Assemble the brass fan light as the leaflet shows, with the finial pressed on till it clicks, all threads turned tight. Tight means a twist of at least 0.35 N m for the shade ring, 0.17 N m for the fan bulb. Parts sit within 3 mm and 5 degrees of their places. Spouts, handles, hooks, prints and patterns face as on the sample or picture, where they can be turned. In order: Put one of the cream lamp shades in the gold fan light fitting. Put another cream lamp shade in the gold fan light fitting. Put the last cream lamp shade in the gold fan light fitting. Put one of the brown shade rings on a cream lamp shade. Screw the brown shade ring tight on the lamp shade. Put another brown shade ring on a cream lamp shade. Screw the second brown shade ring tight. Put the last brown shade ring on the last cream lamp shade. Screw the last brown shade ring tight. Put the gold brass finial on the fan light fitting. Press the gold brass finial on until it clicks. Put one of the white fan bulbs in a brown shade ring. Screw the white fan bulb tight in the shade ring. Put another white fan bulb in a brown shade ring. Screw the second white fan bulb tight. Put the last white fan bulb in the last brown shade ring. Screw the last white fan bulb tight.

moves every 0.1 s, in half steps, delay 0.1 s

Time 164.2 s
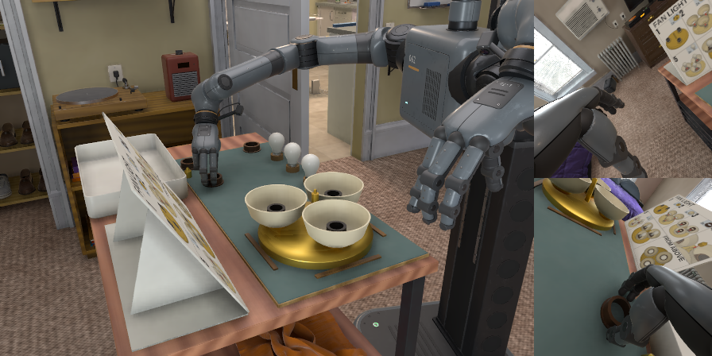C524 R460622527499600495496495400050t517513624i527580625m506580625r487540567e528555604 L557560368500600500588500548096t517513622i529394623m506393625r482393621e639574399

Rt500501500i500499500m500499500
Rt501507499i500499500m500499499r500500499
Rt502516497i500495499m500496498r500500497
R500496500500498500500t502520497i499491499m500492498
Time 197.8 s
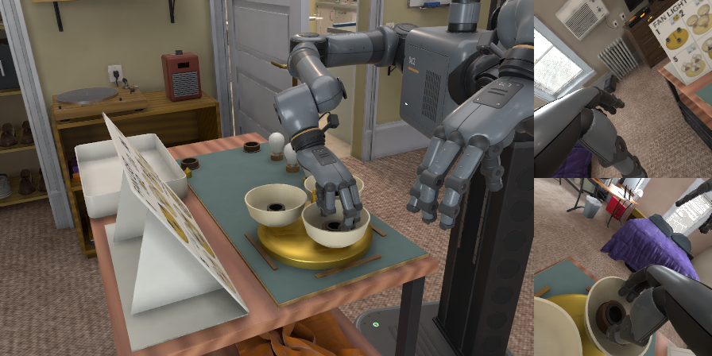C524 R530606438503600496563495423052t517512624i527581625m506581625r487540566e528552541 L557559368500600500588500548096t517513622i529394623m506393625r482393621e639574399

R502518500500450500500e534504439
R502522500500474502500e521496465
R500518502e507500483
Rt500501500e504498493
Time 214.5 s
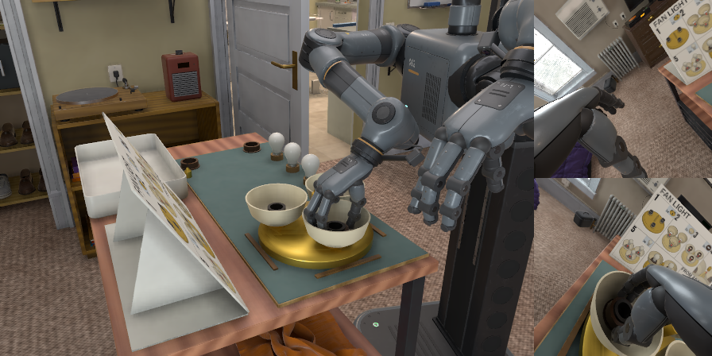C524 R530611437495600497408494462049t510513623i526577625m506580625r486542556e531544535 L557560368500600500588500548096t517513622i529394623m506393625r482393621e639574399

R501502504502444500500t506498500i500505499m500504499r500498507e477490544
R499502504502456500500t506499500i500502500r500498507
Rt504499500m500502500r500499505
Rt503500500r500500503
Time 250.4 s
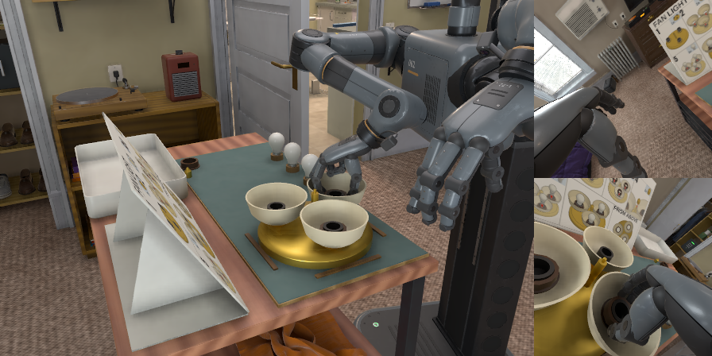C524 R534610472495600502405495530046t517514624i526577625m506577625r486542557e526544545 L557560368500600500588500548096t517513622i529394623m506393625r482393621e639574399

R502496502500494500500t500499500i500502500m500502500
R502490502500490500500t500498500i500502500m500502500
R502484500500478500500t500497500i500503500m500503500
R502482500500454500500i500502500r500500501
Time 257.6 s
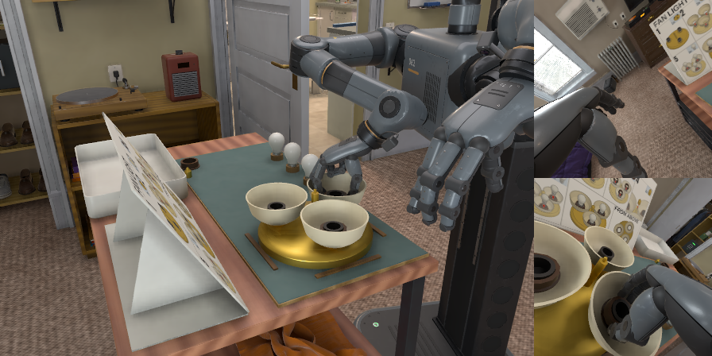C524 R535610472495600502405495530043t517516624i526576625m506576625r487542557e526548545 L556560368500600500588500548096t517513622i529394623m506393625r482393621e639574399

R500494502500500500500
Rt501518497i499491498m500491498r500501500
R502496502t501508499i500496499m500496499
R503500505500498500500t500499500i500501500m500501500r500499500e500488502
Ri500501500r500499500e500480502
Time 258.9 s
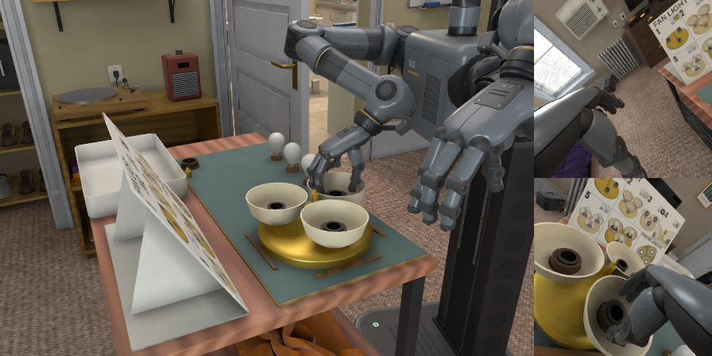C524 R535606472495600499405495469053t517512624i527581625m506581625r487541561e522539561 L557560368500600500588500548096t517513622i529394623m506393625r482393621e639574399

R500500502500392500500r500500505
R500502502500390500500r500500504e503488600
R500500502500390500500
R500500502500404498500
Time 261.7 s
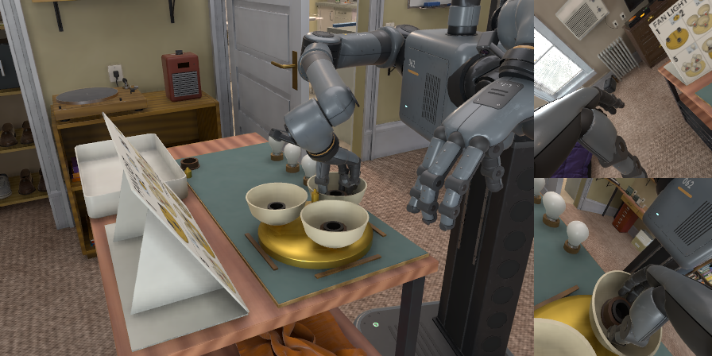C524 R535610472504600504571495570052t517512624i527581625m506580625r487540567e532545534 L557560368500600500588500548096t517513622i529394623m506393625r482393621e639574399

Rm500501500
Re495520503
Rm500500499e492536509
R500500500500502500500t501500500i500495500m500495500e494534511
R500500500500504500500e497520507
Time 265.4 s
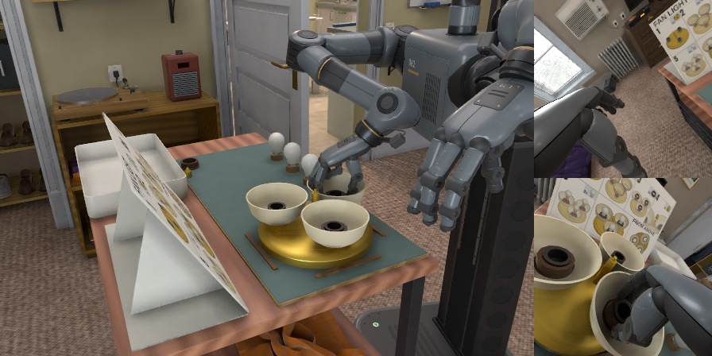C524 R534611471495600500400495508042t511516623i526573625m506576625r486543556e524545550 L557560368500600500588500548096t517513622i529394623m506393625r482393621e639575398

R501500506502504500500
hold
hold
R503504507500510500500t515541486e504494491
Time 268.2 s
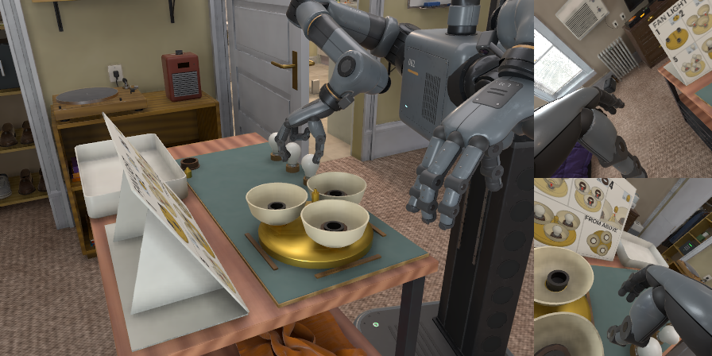C524 R513595492495600501406495533052t516512623i527581625m506581624r487540566e526522571 L557560368500600500588500548096t517513622i529394623m506393625r482393621e639574399

R421518570502518500500e499506555
R421516570500518502500e502504551
R421516568500518502500e503508547
R421518568500518500500e502514543
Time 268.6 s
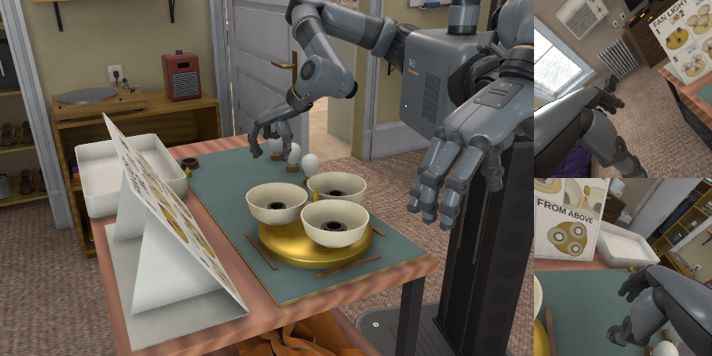C524 R496599507495600502411495545052t516512623i527581625m506581624r487540566e526524582 L557559368500600500588500548096t517513622i529394623m506393625r482393621e639574399

R421518568500518500500e500524543
R421518570500518500500e500526541
R421518570500518500500
R421518568500518502500
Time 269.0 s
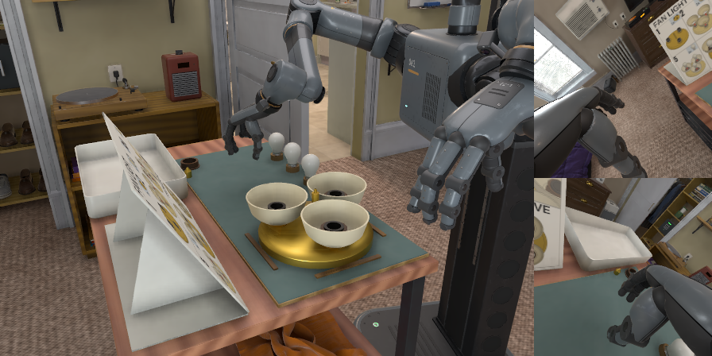C524 R479603522497600503418496556052t516512623i527581625m506581624r487540566e526529591 L557560368500600500588500548096t517513622i529394623m506393625r482393621e639574399

R421518568502518502500
R421518568500516502500
R421518568500516500500e500514510
R423518571500516500500e499510504
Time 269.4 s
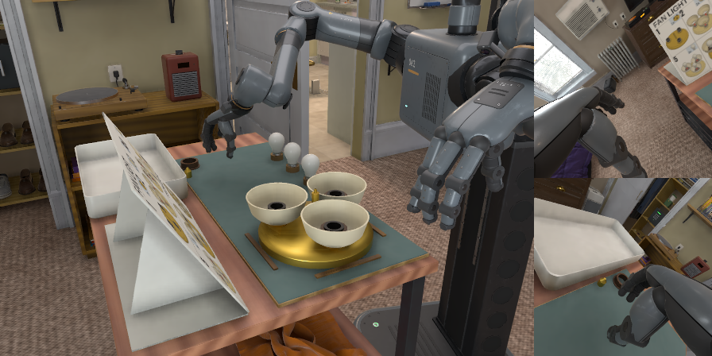C524 R462607537496600503425495567052t516512623i527581625m506581624r487540566e526533594 L557560368500600500588500548096t517513622i529394623m506393625r482393621e639574399

R424518567500514502500
R428522563500514502500
R436522555500512502500
R453522542500508500500
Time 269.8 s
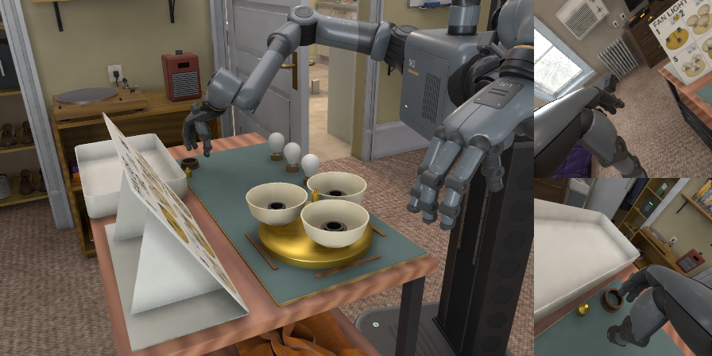C524 R446611551497600504433495574052t516512623i527581625m506581624r487540566e525538593 L557560368500600500588500548096t517513622i529394623m506393625r482393621e639574399

R468520526502504500500
R485512513502502502500
R495504503
hold
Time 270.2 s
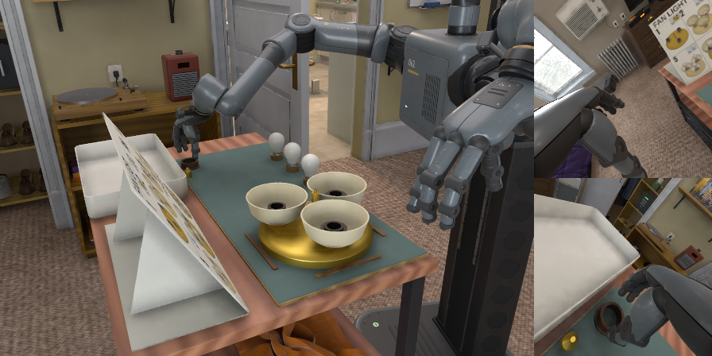C524 R440615556497600504435495576052t516512623i527581625m506581624r487540566e524540592 L557560368500600500588500548096t517513622i529394623m506393625r482393621e639574399

hold
R500512500t501498500i500503500m500502500
R500522500
R500526500i500502500m500502500
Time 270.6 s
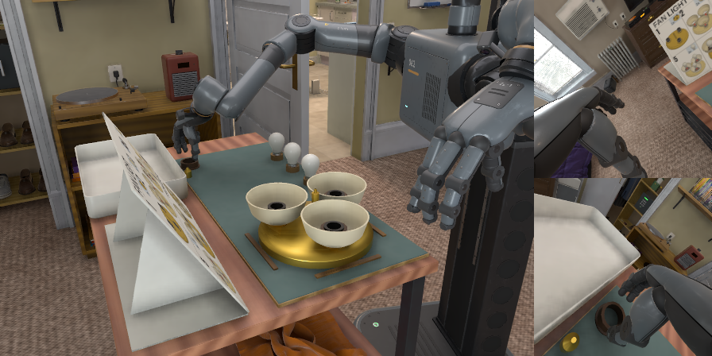C524 R440617556496600504435494576055t517511623i527583625m506582624r487540566e524542592 L557560368500600500588500548096t517513622i529394623m506393625r482393621e639574399

R500524500t500499500
R502520500
R502514500
R500506500
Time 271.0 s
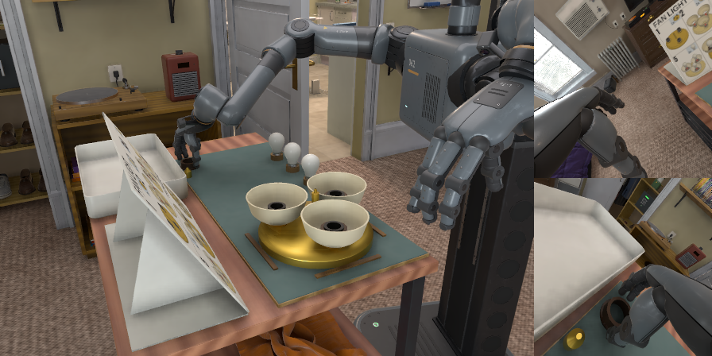C524 R440621556496600504436494576056t517510623i527583625m506583624r487540566e523544592 L557560368500600500588500548096t517513622i529394623m506393625r482393621e639574399

hold
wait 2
R500500500t500506500i500495500m500495500
Rt500512500i499489500m500489500
Rt500512500i499488500m500488500
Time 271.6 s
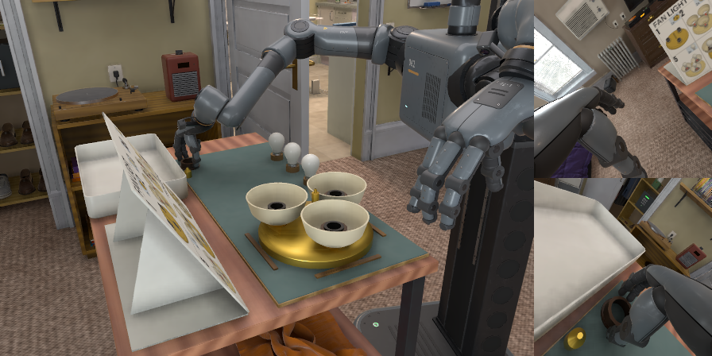C524 R440622556496600504435494576047t517515624i526579625m506578625r487540566e523544591 L557560368500600500588500548096t517513622i529394623m506393625r482393621e639574399

Rt500503500i500500499m500500499
Rt501511498i500498499m500499498r500500498
Rt502519497i500495499m500495498r500500497
R500490498500498500500t501518497i499492499m500492499r500500497e502486500
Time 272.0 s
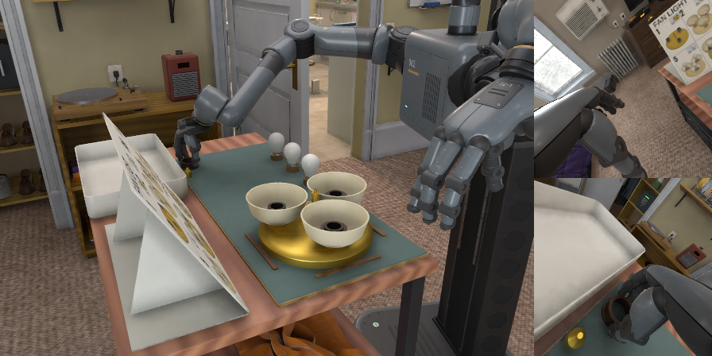C524 R440622556496600504435494576045t517517623i526579625m506578624r487540565e523544591 L557560368500600500588500548096t517513622i529394623m506393625r482393621e639574399

R503470496500494500500t501519496i499488498m500489498r500500497
R511450484500484500500r500500497
R525442464500476500500r500500497
R537442444500470500500i499489499r500500497
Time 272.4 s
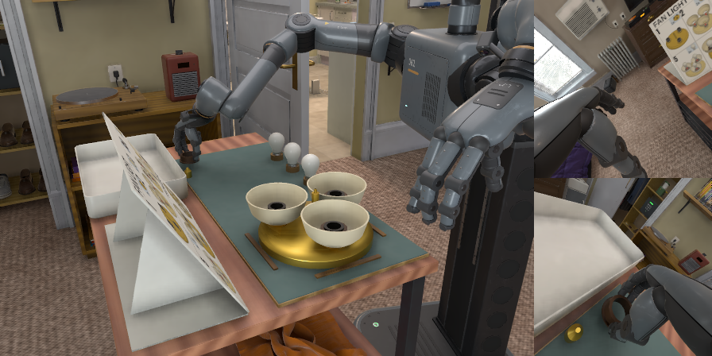C524 R443613552496600504428494569044t517517623i526578624m506577624r487540561e525538594 L557560368500600500588500548096t517513622i529394623m506393625r482393621e639574399

R546454434500466500500
R549466428500464500500r500501498e509470506
R547474428500462500500
R546480432500462498500
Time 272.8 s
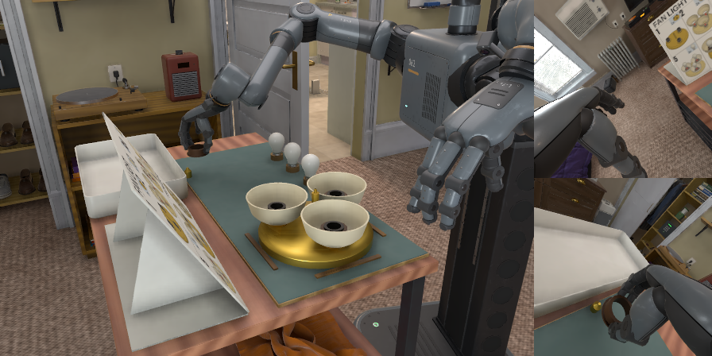C524 R453605537495600503412494547044t517517623i526578625m506577624r487541558e527532596 L557560368500600500588500548096t517513622i529394623m506393625r482393621e639574399

R546484434498464498500r500501498
R544486433498464500500
R544488433500462500500e501488494
R544486433500462500500e502484492
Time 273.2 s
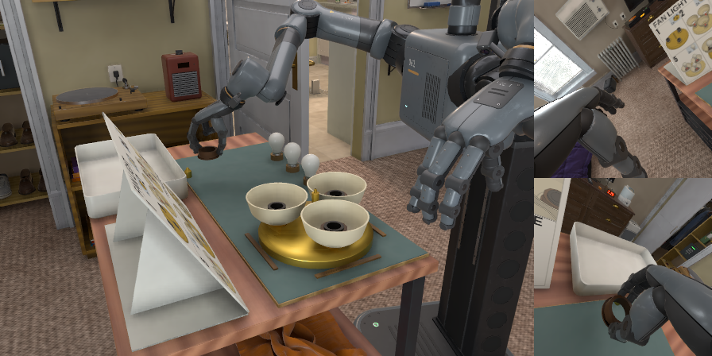C524 R462602522495600501402494522044t517517623i526578625m506577624r487542556e527530596 L557559368500600500588500548096t517513622i529394623m506393625r482393621e639574399

R543486435500464500500e502486492
R543486437500464500500
R541486439500462500500
R541488439498462500500
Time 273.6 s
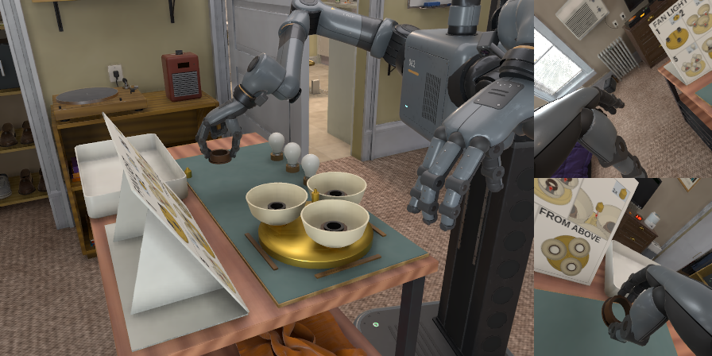C524 R471599508494600500400494494044t517517623i526578625m506577624r487542556e527528594 L557560368500600500588500548096t517513622i529394623m506393625r482393621e639574399

R541488437498464500500
R543488435500464498500e498490481
R543486435500464500500e497488475
R543484435500464500500
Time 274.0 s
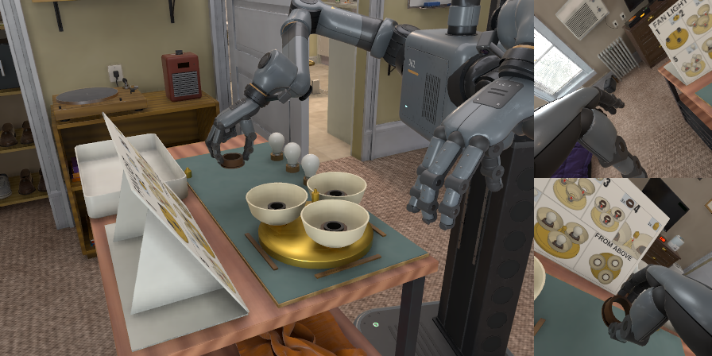C524 R480596495495600498406495467044t517517623i526578625m506577624r487542556e527526590 L557560368500600500588500548096t517513622i529394623m506393625r482393621e639574399

R545486435500462500500
R546486434500462500500
R546486430498464500500
R550488424498464500500e496494458
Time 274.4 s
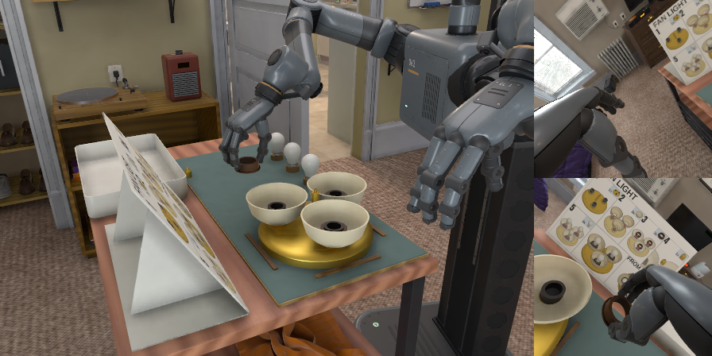C524 R490593480495600497418495443044t517517623i526578625m506577624r487542556e525526584 L557559368500600500588500548096t517513622i529394623m506393625r482393621e639574399

R552492423500464500500e497492453
R549502424500464500500e495500450
R546518430500468500500
R535532448498476500500
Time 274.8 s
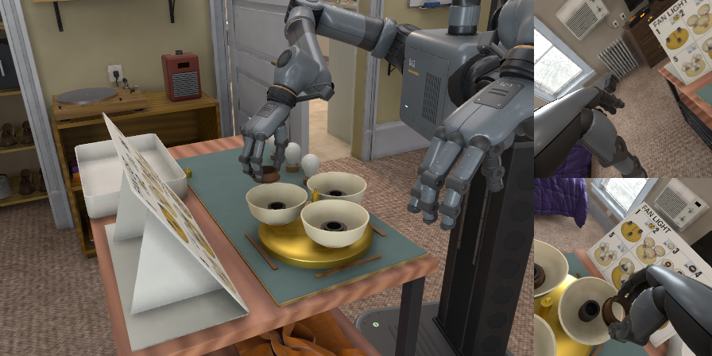C524 R500594464496600497436495423044t517517623i526578625m506577624r487542556e524526573 L557559368500600500588500548096t517513622i529394623m506393625r482393621e639574399

R518540473498486500500t503520497r500501500
R505534493498492500500
R502518500
R500504502500500500500
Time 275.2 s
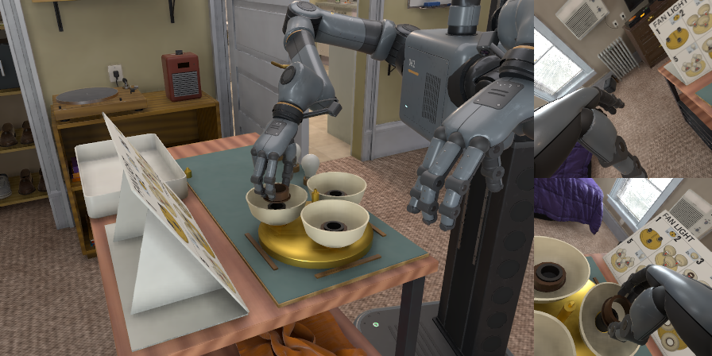C524 R503600460497600495442495419044t518517624i526578625m506577624r486543556e523531570 L557560368500600500588500548096t517513622i529394623m506393625r482393621e639574399

hold
hold
R500510502
R499518504
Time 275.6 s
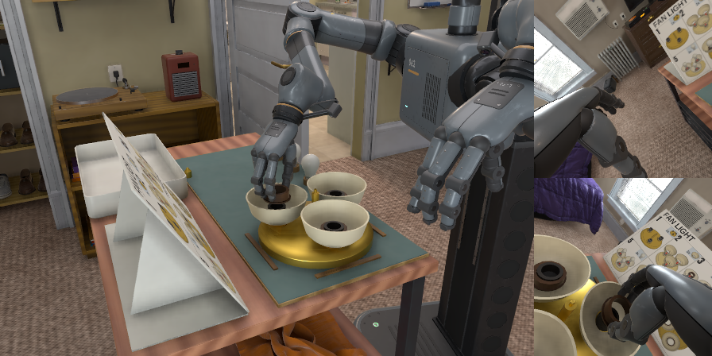C524 R503601460497600496442495419044t518517624i526578625m506577624r486543556e523531570 L557560368500600500588500548096t517513622i529394623m506393625r482393621e639574399

R502522502
R500520500
R500518500
R500514500t501520496
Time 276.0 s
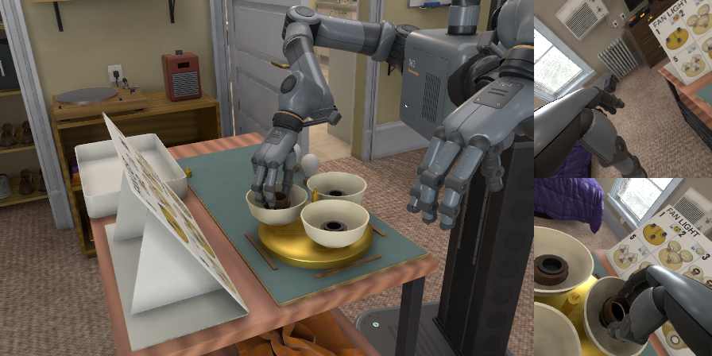C524 R503606460497600496442495419044t518517624i526578625m506577624r486543556e522534570 L557560368500600500588500548096t517513622i529394623m506393625r482393621e639574399

hold
R500502500
hold
hold
R502508500
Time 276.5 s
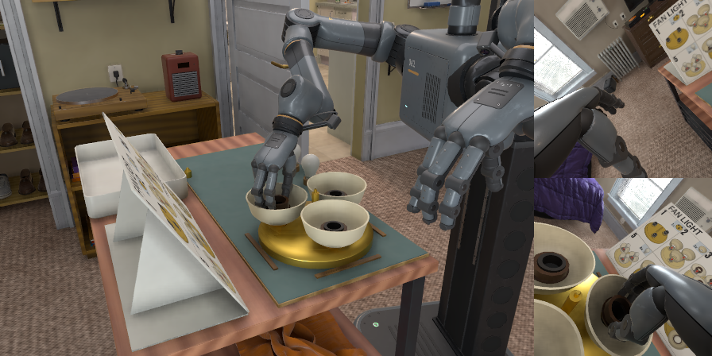C524 R503607460497600496442495419044t517517624i526578625m506577624r486543556e522535570 L557560368500600500588500548096t517513622i529394623m506393625r482393621e639574399

R500514500
R500516502e499506496
R500512502e500500498
hold
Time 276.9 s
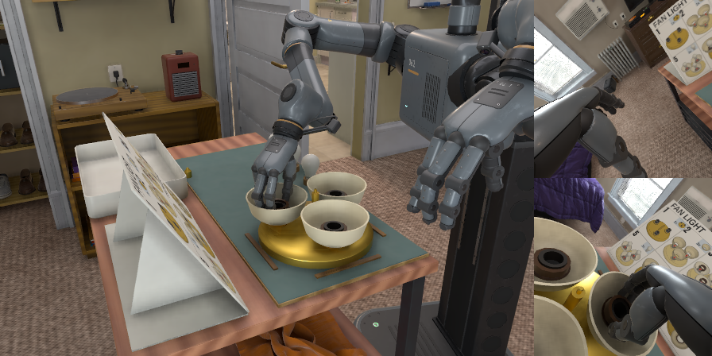C524 R503609460497600496442495419044t517517624i526578625m506577624r486543556e522536569 L557560368500600500588500548096t517513622i529394623m506393625r482393621e639574399

R500504500500502500500
R500504500500514500500
R500504500500530500500
R500504500500560500500
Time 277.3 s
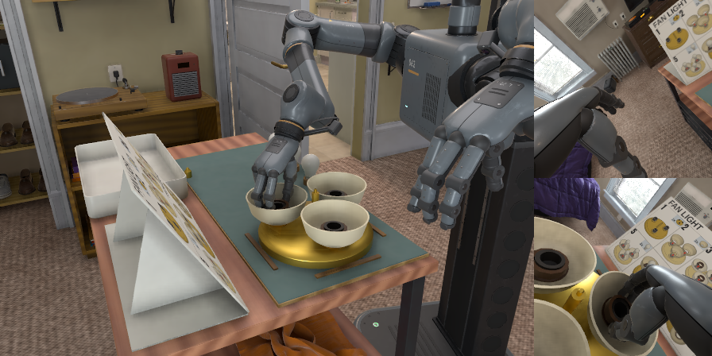C524 R503609460496600496433495426044t517517624i526578625m506577624r486543556e522537568 L557559368500600500588500548096t517513622i529394623m506393625r482393621e639574399

R500504498500586498500e505508444
R500504498500598500500
R500502498500600500500
R498502498500600500500e524516407
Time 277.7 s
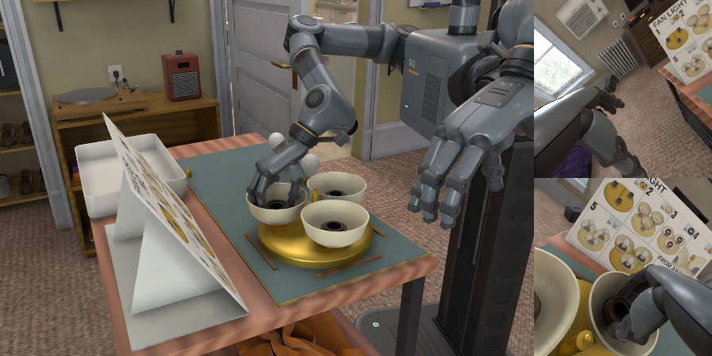C524 R503609460495600499402495483044t517517624i526578625m506577624r486543556e524539554 L557559368500600500588500548096t517513622i529394623m506393625r482393621e639574399

R498502498500600500500
R498502498502602500500
R498502498502598500500e546530411
R500502500502578500500e546508423
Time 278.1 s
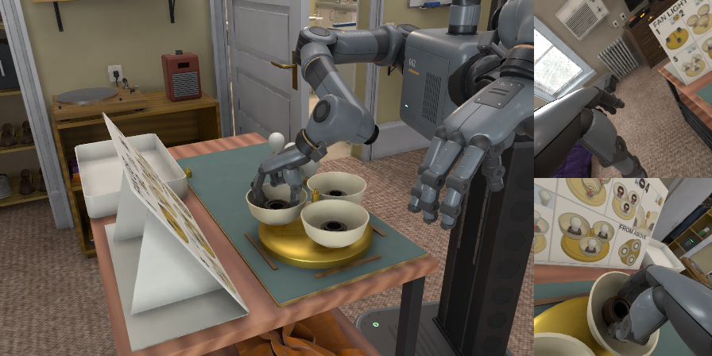C524 R503609459496600502415495552044t516517624i526577625m506577624r486543556e531545534 L557559368500600500588500548096t517513622i529394623m506393625r482393621e639574399

R500502500502552500500e539490447
R500500500500528500500
hold
hold
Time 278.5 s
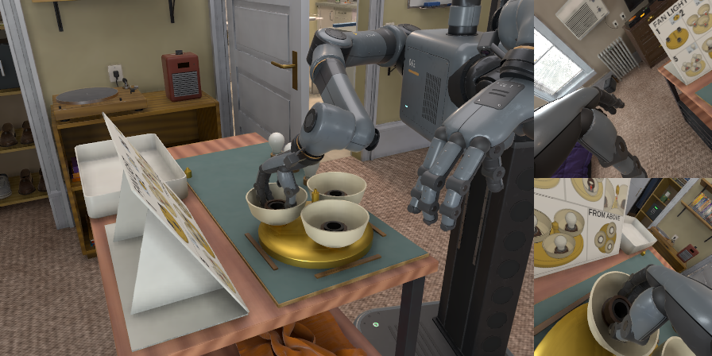C524 R503609459496600503431495572044t516517624i526577625m506577624r486543556e536544527 L557560368500600500588500548096t517513622i529394623m506393625r482393621e639574399

hold
R498500502t502515498i500492499m500493499
R498498502500498500500t500505500i500497500m500498500
R498496502t500499500i500501500m500501500
R498494502500496500500t500499500
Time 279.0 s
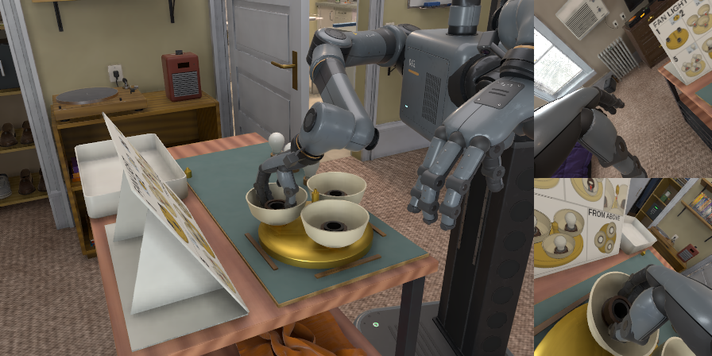C524 R502609459496600503430495571046t516515624i526578625m506578625r486543556e536543528 L557560368500600500588500548096t517513622i529394623m506393625r482393621e639574399

R500488502500490500500t500499500i500502500m500502500e495484507
R500482502500480500500t500499500i500503500m500503500e490472518
R500480502500458500500t500499500
R502482502500436500500t500498500m500501500
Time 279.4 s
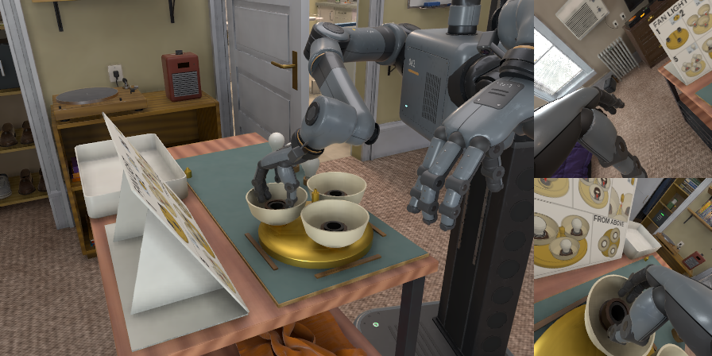C524 R502606459496600503419495558051t516513624i527581625m506580625r486543556e534539532 L557560368500600500588500548096t517513622i529394623m506393625r482393621e639574399

R500490502500414502500r500499505
R500498502500398502500t501499500e462470592
R502500502500392500500t501500500r500499505
R502500502500392500500r500499505e472484601
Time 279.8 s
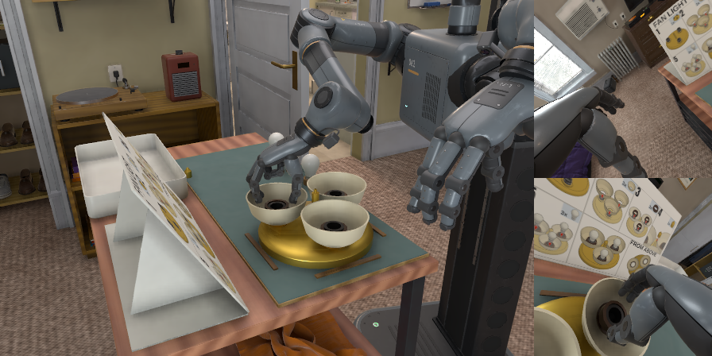C524 R502605460494600500401494491052t517512624i527581625m506581625r487542561e526532550 L557560368500600500588500548096t517513622i529394623m506393625r482393621e639574399

R502500502500390500500r500499505
R500500502500392500500r500499504e487496587
R498502502498400498500m500501500
R498502500498408498500e503476535
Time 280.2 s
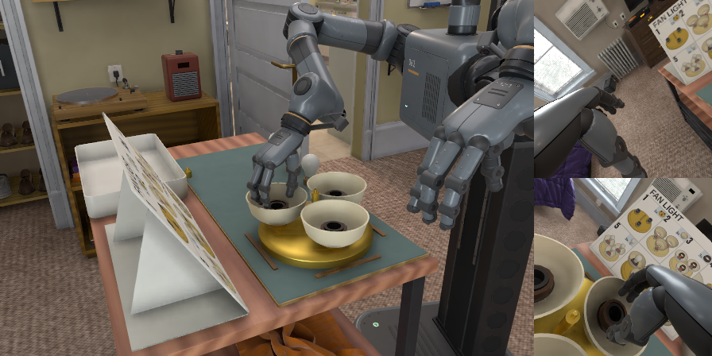C524 R503605460496600497436495424052t517512624i527581625m506581625r487540567e523531567 L557560368500600500588500548096t517513622i529394623m506393625r482393621e639574399

R498500500498420500500
R496496499498434500500
R496498499500444500500
R496496497500446500500e487546504
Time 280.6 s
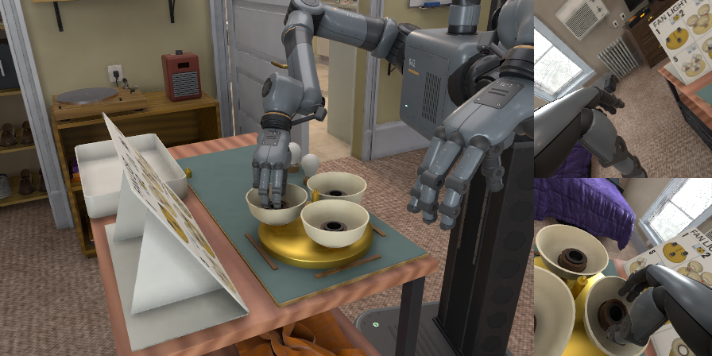C524 R502605460499600495482495402053t517512624i527581625m506581624r487540567e524526568 L557560368500600500588500548096t517513622i529394623m506393625r482393621e639574399

R498500498500440500500e477600512
R498500502500428500500e481630502
R497500504500420500500e493620472
R498500502500410502500
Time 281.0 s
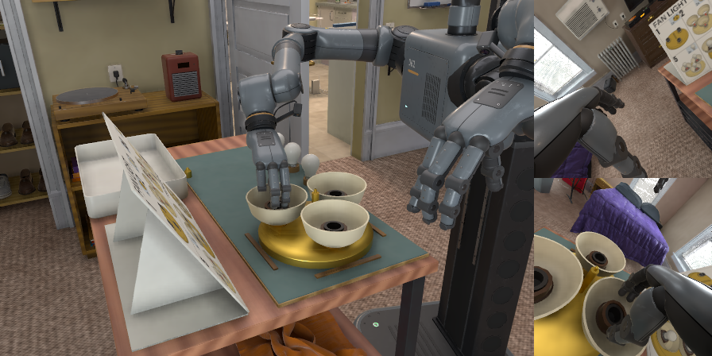C524 R502605460502600495531495405053t517512624i527581625m506581624r487540567e521549567 L556559369500600500588500548096t517513622i529394623m506393625r482393621e639574399

R500502498502400502500
R501506496502408500500e531504382
R502512498500428500500
R500518500500456502500
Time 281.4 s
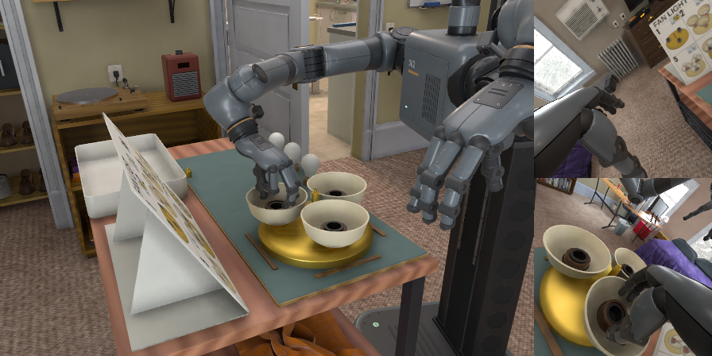C524 R502606459505600496582494443053t517512624i527581625m506581624r487540567e526554545 L557560368500600500588500548096t517513622i529394623m506393625r482393621e639574399

R500522502502480502500
R500514502
R500506502
hold
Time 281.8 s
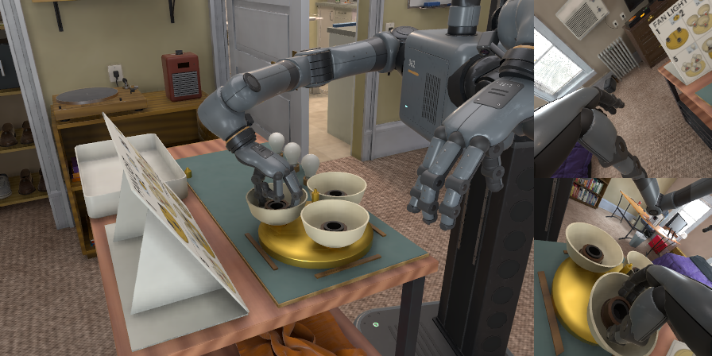C524 R502609460505600497587495450053t517512624i527581625m506581624r487540567e528555541 L557560368500600500588500548096t517513622i529394623m506393625r482393621e639574399

hold
R498500500500502500500t500501500i500498500m500498500
R498498500500504500500t500507500i499493500m500493500
R500498500500508500500t500508500i499492500m500492500
R500500502500512500500t500504500i500499500m500499500r500500499
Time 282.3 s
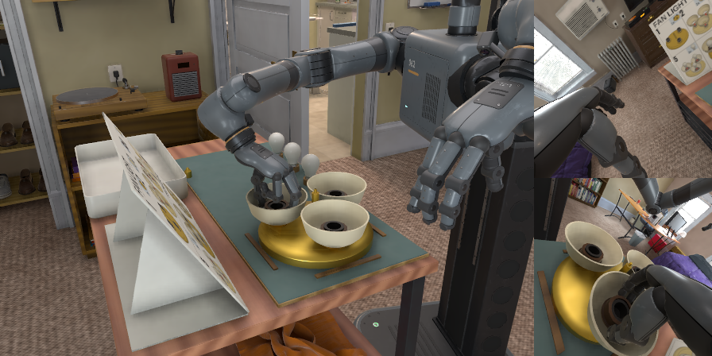C524 R502609460504600497586495448046t517515624i526578625m506578625r487540567e527555542 L557560368500600500588500548096t517513622i529394623m506393625r482393621e639574399

R498500502500528500500t501511498i500496499m500497498r500500497
R498500502500550500500t502519496i499493498m500493497e472496572
R500500502500574500500i499491499r500500497
R502500502498590500500t501519496i499488498m500490498r500500497
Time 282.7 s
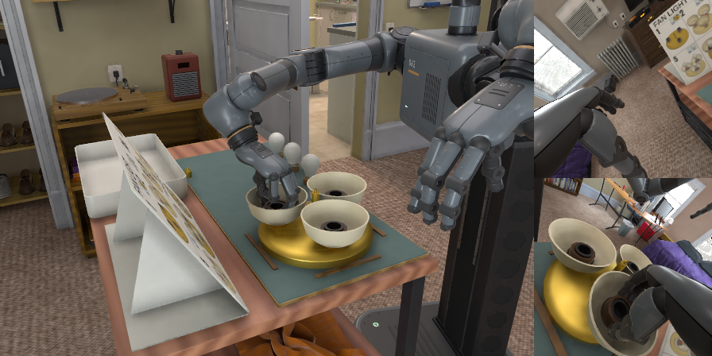C524 R502609460503600497568496427044t517518623i526579624m506578624r487540564e522555556 L557559368500600500588500548096t517513622i529394623m506393625r482393621e639574399

R502498500498588500500m500489498r500500497e485452587 Le502500500
R502500500498580500500r500500497e496422554
R500500500500574500500r500500497
R500500500500566500500
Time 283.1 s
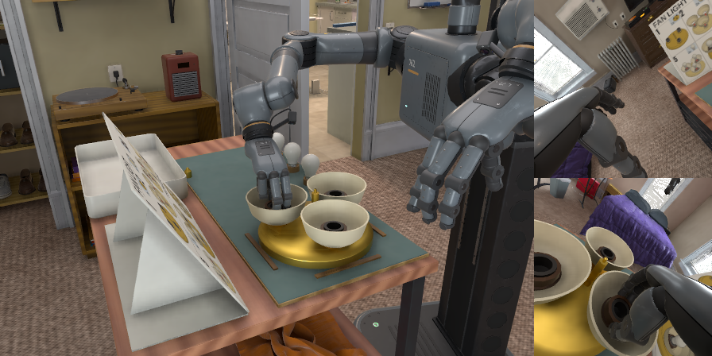C524 R502610460500600495512495401043t517517623i526578624m506577624r487540560e521541570 L557559368500600500588500548096t517513622i529394623m506393625r482393621e639574399

R500500500498562500500m500490498r500501498e506458509
R500500502498560498500e500502512
R502500500500568498500
R500500500500580500500r500501499
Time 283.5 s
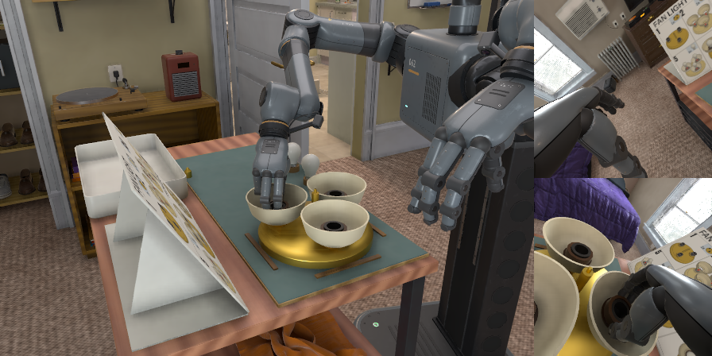C524 R502610460499600496467495406043t516517623i526578624m506577624r487541558e522538571 L557560368500600500588500548096t517513622i529394623m506393625r482393621e639574399

R500500500498590500500
R500500500498596500500
R498500498500600500500e506512428
R498500498500602500500
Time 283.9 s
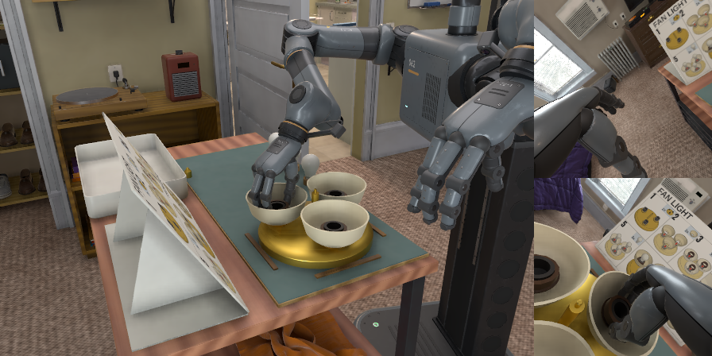C524 R503610460496600497416495446043t516517623i526578624m506577624r487542557e522542562 L557559368500600500588500548096t517513622i529394623m506393625r482393621e639574399

R498500500500604500500e520510408
R498500500502604498500
R498500500502602498500
R498500500502602500500t503521497m500492498r500501499e547506403
